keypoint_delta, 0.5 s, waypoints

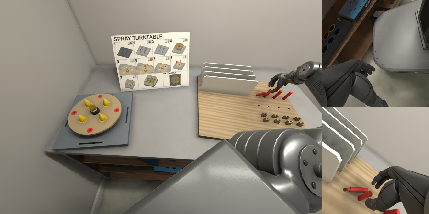R 588 466 492, 0 100 0, 29 0 96, 32, tips 13 18 105, 20 62 105, 5 62 105, -8 34 55, -18 33 50. L -251 943 -163, -14 89 -44, -27 -46 -84, 81, tips 13 10 103, 18 -89 104, 3 -90 105, -11 -90 102, -24 -88 86. Base. Head -32 52. Camera 1375, 0 79 62, 100 0 0

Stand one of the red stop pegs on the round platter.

R500532500501501505498501494t500503500i500498500m500498500r500499500l500500500 L500500500500500500500500500 B500500500
